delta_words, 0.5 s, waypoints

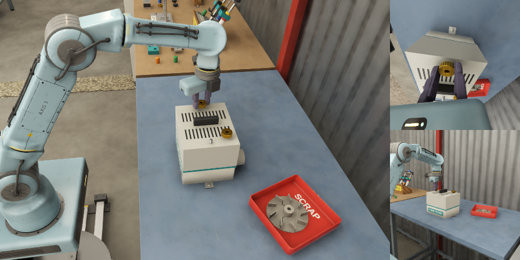R 48 548 718, 0 100 0, 85 0 52, 28. Base. Camera 715, 2 68 73, 100 -3 0

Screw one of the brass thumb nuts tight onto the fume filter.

R down 1 near 14 cw 62 close 28 B500500500
